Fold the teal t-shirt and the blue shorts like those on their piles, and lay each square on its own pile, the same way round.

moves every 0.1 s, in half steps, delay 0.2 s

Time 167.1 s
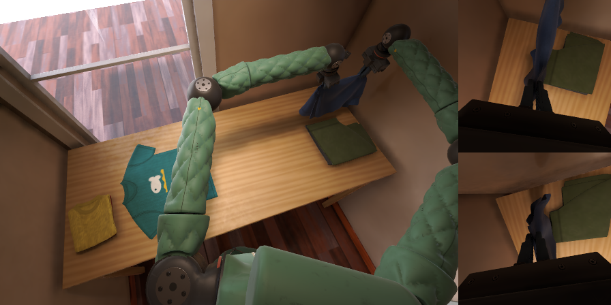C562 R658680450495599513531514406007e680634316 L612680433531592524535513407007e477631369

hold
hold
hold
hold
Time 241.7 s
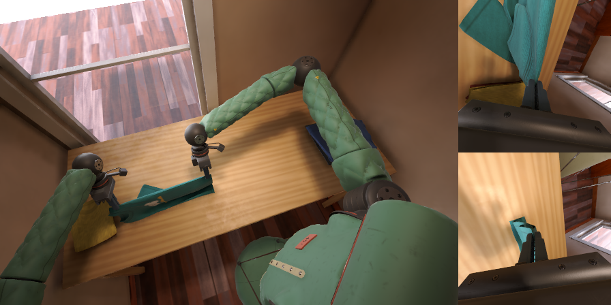C562 R476716332515589457529455416004e577644416 L387712297515589457529454416004e389638196

R497498514496500498500 L497498517
R497498517496500498500 L496498519496500498500
R496500519496500498500 L496500522496500498500e503500549
R498500521494500499500 L495500525494500499500e505486557
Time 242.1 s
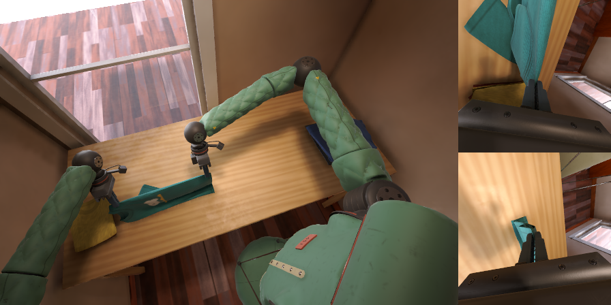C562 R475716334515588455529453417004e578645416 L386712300515588456529453417004e389638200

R495502525494500499500 L493500529494500499500e507484563
R494504526494500499500 L492502530494500499500e508494568
R494504526494500499500 L492506530494500499500
R494508526493500497500 L490510528
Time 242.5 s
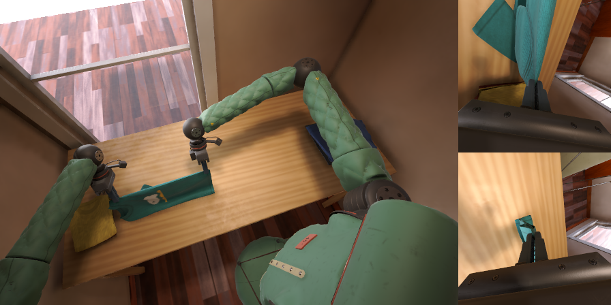C562 R474717339517586452528449418004e578647416 L384713305517586453528450418004e389635208

R494508523493500497500 L493512529496500501500
R493510525492500498500 L492514527494500499500
R494512523492500498500 L495516528494502499500e511516565
R494516523493500497500 L494516526494500499500e513508569
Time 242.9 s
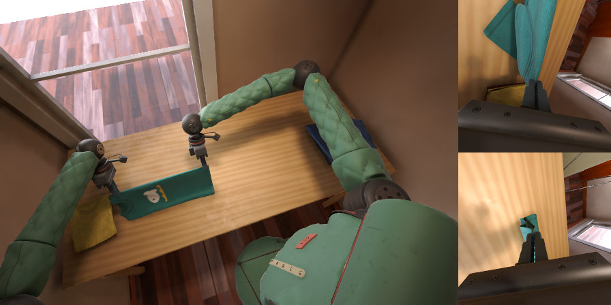C562 R472719344518584448527445421004e579650416 L382715311518585450528447420004e390636217

R495516521493500497500 L494518526494500499500e517500573
R493518522491500497500 L493520525494500499500e517510573
R494520523491500497500 L493522525494500499500e516526569
R495522521491500497500 L493526525493500497500e518534568
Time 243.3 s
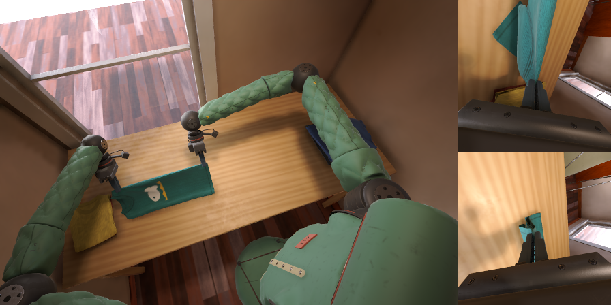C562 R470723349520580444526440424004e579653416 L380719317519582446527443423004e392636227

R495522521491500497500 L493528522493500497500
R494522519491500497500 L495526521494500499500
R495524518491500497500 L495528521494500499500
R495524518491500497500 L494526519493500497500
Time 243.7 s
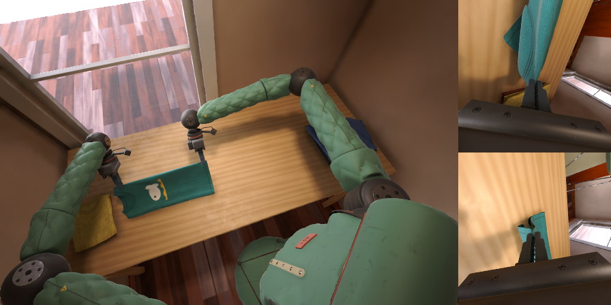C562 R468727354521576438525434429004e578658416 L378725323520579442526439425004e395639237

R495526518491500497500 L495530518492502498500
R495528518489500495500 L495530518492502498500
R494526519491500497500 L495528518494500499500
R495524518491500497500e473528489 L494528516496500498500e529542563
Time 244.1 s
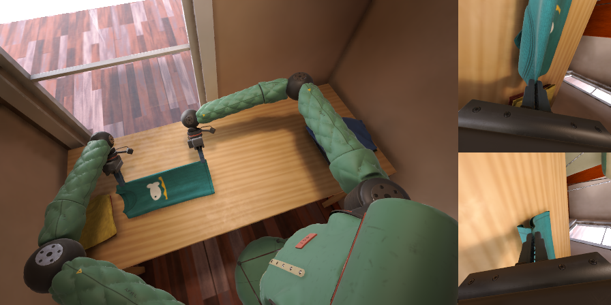C562 R467733359523570433523429434004e577664415 L377732327521576438525435429004e398645245

R494520516492500498500e473526489 L494524516497500499500
R495518518493500497500e473526489 L495520518497500499500
R495520518493502497500e473528489 L495518518
R494518516 L494518516
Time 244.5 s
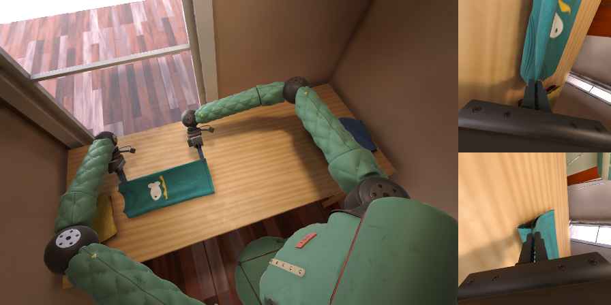C562 R466739363525565428522424439004e574668414 L375738332522573435524432431004e401650254

R495518513497500499500 L495518513
R495514513 L498516511
R496512512 L497512509
R497510509 L497510509
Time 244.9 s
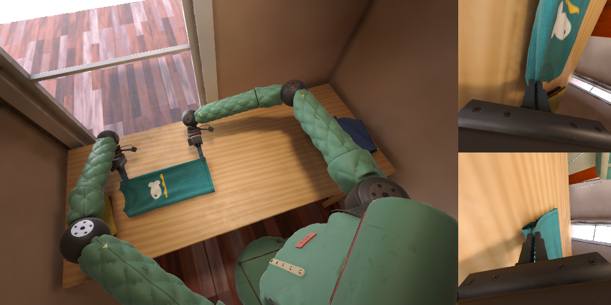C562 R464743367525562425520421442004e573672413 L374743336523572435524431432004e404655260

R497508507 L499510506
R499506506 L499508503
R499504503 L498506501
R499502503 L498502501
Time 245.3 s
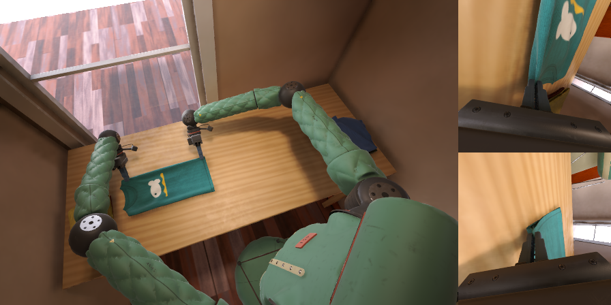C562 R463746369525561425520421442004e571673412 L373746338523572435524431432004e407658263

R500500500
hold
hold
hold
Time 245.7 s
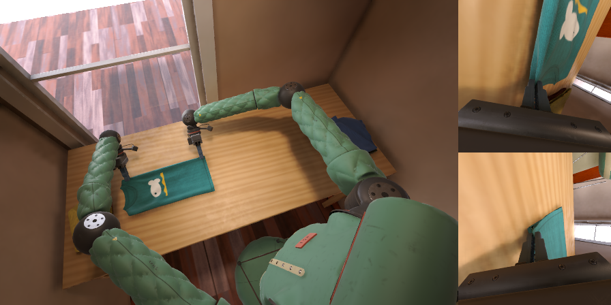C562 R463747370525561425520421442004e571674412 L373747339522572435524431432004e407659264

hold
hold
R498496497
hold
R499496496
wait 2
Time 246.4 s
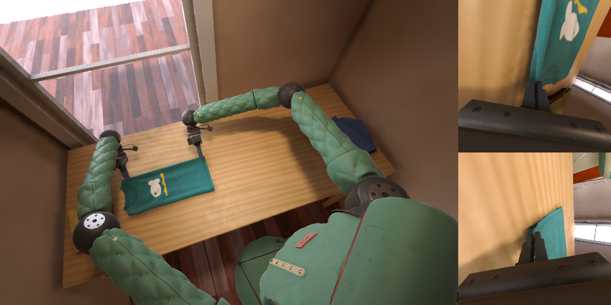C562 R463747370525561425520421442004e571674412 L373747339522572435524431432004e407659264

hold
R502494496500500500512 L503494493499500498512
R503490493500500500526 L503492491499500498526
R502486492 L503488491
R501484494 L503486493
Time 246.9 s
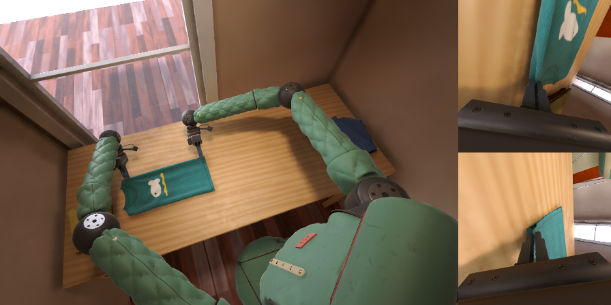C562 R463747370525561425520421442017e571674412 L373746339523572434523431432004e407659264

R499486503 L500486500
R496490512 L497490509
R493492522 L495492521
R491492526 L493494525
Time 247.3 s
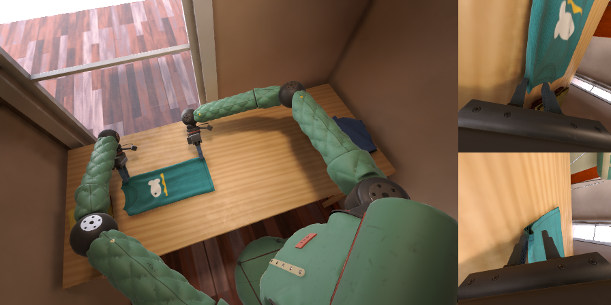C562 R463745370525561425520421442030e571673412 L373744339523572435523431432030e407658263

R494488516501498502500 L496490515502500503500
R497486507504498502503 L498484504505498504503
R498478501505498504503 L498478497509496506500e507498514
R498472501506496505504 L499474498510496508505
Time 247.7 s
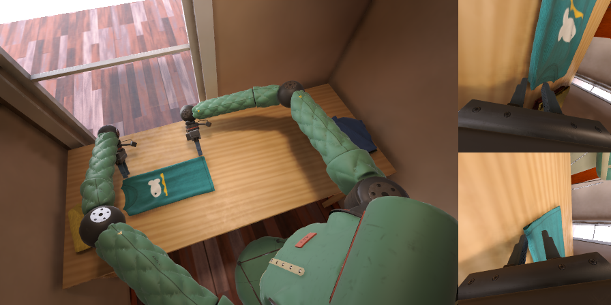C562 R461743375525562426521421442030e570672412 L372743343522573435524431431030e410660269

R496466505507496507500 L499466503514494510500
R497466507508494509500 L499462503517492510500
R496462505510492510500e484478499 L498460501518490512500
R494462502509492513504e484478499 L500462500516488513503
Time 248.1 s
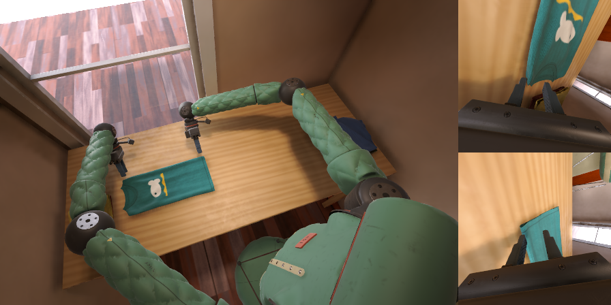C562 R461738376524566429526425439034e571669413 L371737344520579442531439427035e407653264

R493458500506488515500 L502460496515484514500
R494462499501484516500 L506460491512480514500
R493462497501482516500 L510462486509478513500
R491464497501482516503 L513464484509478513503e491480477
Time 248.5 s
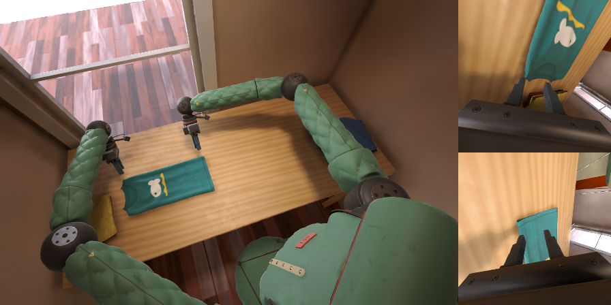C562 R460730376523572434538431438038e572663414 L371730344517587453543451424038e402645254

R489464495500482517500 L516464477511478512500
R489464495500480517500 L518464473511478512500
R490466492500480517500 L522468468509476513500
R487468492500482517503 L523470467509478513503
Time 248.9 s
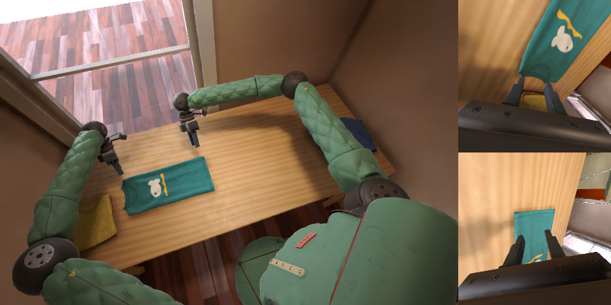C562 R457724376522575437554437444041e571660414 L374723341515591462559461429041e398637244

R487472492500484517500 L524472464508480512500e490482458
R487474492500484514500 L524474464510480510500
R490480492501488512500 L523480470507484510500
R491482494500490510500 L519486472505486507500
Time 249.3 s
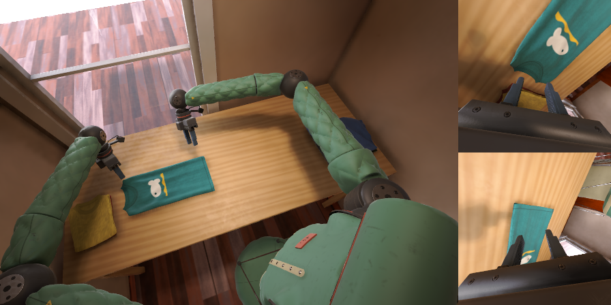C562 R455718375521577440568444452044e570659414 L379717334512595470573471437044e394631230

R494486495500492507500 L515488480503490505500
R495490496501494504500 L510490486502494503500
L506494491
hold
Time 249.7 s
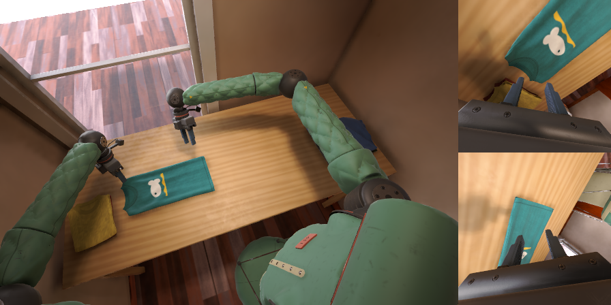C562 R453715374520579442574449457044e568658413 L382715329509596475579478443044e392627221

hold
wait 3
R504498499
hold
hold
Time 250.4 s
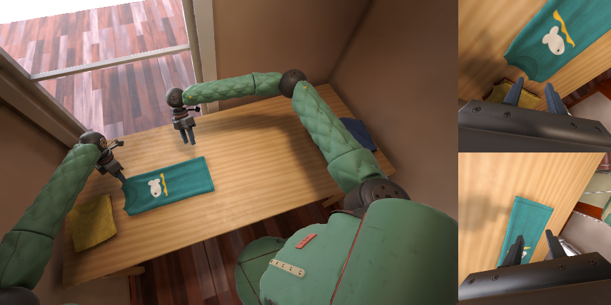C562 R452715374520579442575449457044e568658413 L382715328509596475580478444044e392627219

hold
R497496495499498503500 L512496496501496502500
R489496491498494504500 L522496492499494503500
R478498486497492507500 L531496488499490503500e502498511
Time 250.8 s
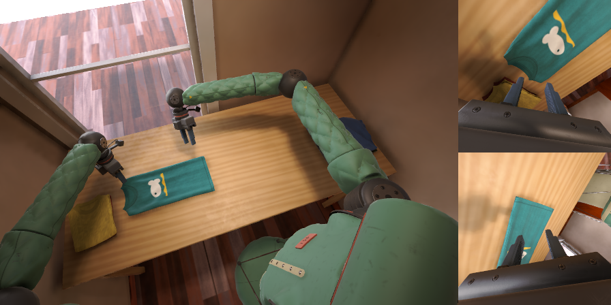C562 R453715374520579442575449457044e568658413 L382715328509596475580478444044e392627219

R470498482497490509500 L539498485499486503503
R465498478495486511500e448514480 L549498483498482504500
R457500474496484512503e440516476 L560500481499480506500
R451502471496480515500e435520472 L566502479497476507500
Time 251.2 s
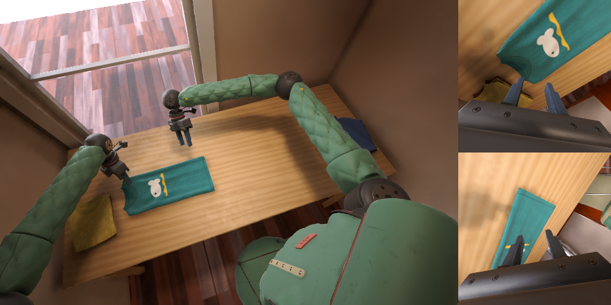C562 R447715371520579442580453463044e564659412 L389715326509597476585480451046e392625217

R448504468494478516500e432524469 L569504477497474507500
R448506468493478517500e431526467 L573504479497472507500
R451506468493478517500e436524467 L570504481497472507500
R455508470494478519500e438526467 L566508483497472507503
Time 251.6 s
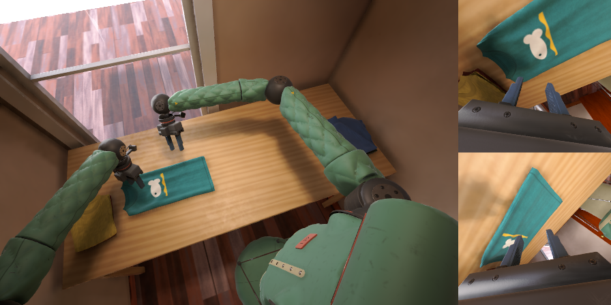C562 R437716365520579441589460478047e554661408 L402716322508597475593483467047e392623214

R456510472494478519504e440526466 L562510484497472507504
R461512476494478516500 L556510486497472507500
R465512473494476516505 L554510487497472507500
R470514477494478519500 L547512487497472507500
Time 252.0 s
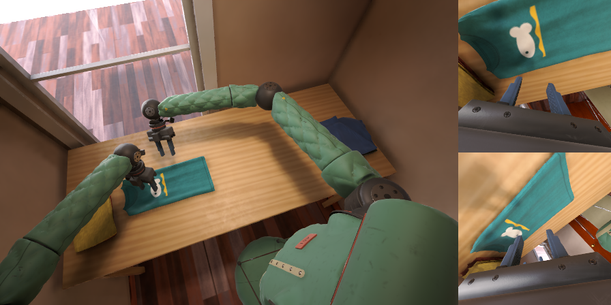C562 R427718359520578441596471494047e544665403 L415718318508597476598488487051e392621213

R474512479494478519500 L541514489497472507500
R477514482493478517500 L538514491497472507500
R482516481494478516500 L530514494497472507504e502506520
R489520484495478518500 L524516496497472507500e502506520
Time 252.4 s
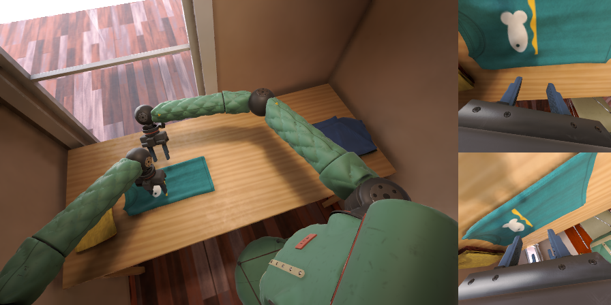C562 R420721354520578440598484512052e536669398 L424722316508597475600493507051e392621214

R491516484494478519503 L518518497498472508500e503510525
R496516488493482515500 L513518498497478507500e500514522
R501520487495486511500 L509520499499482506500e500516522
R505528489499492506500 L504526502e498522518
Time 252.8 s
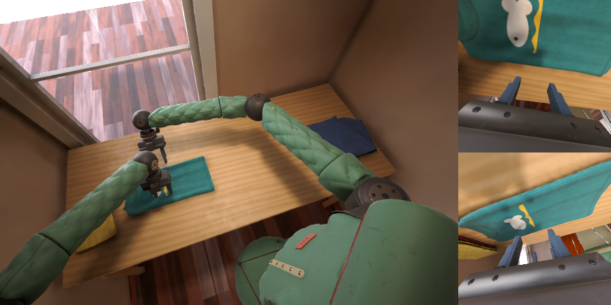C562 R417726351520577440596497528053e533673395 L428726315508597475596499527055e393620216

R504532492 L502532503e499528523
R504538492 L501540504e498534526
R504542492 L501542504e498534526
R505542494 L500542507e498534526
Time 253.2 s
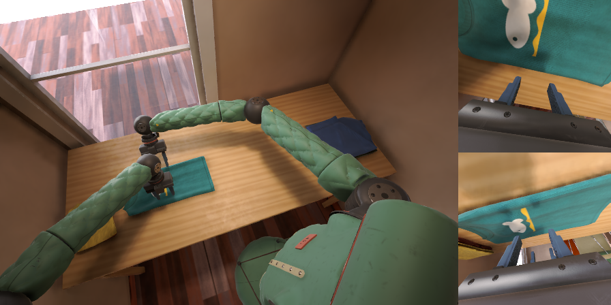C562 R417732349520578440595500533055e532677393 L429732315508597476595501533055e393623219

R505538494 L500538507500500500500e499534527
R505532497 L500532507
R505526497 L500524507
R505520497 L501520504
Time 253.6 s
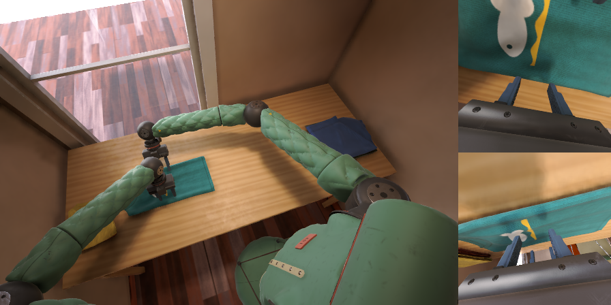C562 R417741348521577440595500532055e532681392 L428741317508597475595500533055e393628222

R503512498 L502514503
R503504501
hold
hold
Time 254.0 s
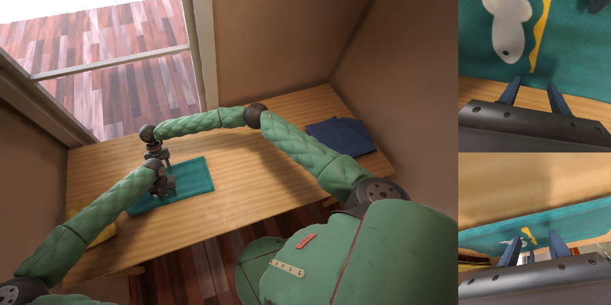C562 R417746347520577440595500532055e532684391 L428746318508597476595500533055e392631224

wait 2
L501498502
R503504501 L501506502
R504512499 L503516501
R503518498 L503522498
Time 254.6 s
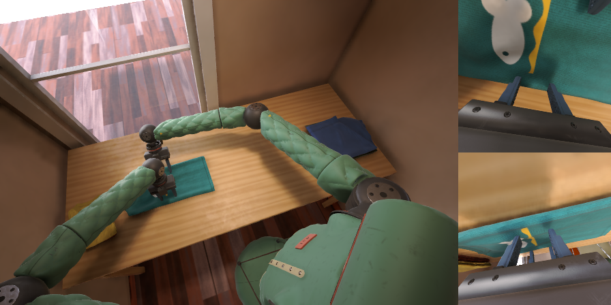C562 R417746347520577440595500532055e532684391 L428746318508597476595500533055e392631224

R502516499 L502520499
R503510501 L503512501
R503506501 L503506501
R503506501
